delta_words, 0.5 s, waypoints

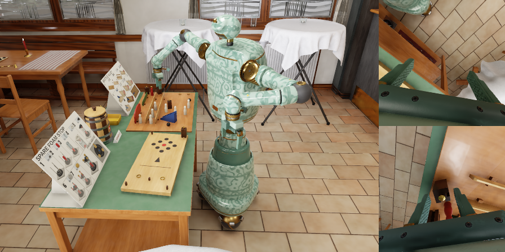R -258 869 2111, 0 100 0, 45 0 -89, 48. L 184 743 1128, 0 100 0, 47 0 -88, 110. Base. Camera 942, -1 51 86, 100 2 0

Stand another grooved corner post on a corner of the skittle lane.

R down 26 tipaway 0 L right 0 B500500500
